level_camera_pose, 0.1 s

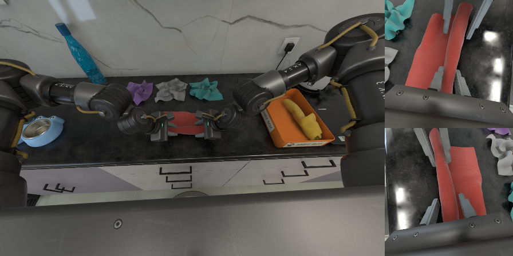R 26 488 319, -51 80 30, -4 -37 93, 47. L -82 489 316, 48 80 35, 5 38 -93, 26. Base. Head -3 56. Camera 519, 0 83 56, 100 0 0
R507622330449580530496463593047 L480622329548580535505538407026 B500500500 E500500

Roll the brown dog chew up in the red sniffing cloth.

R507622330449581530496463593043 L480622329548580535505538407022
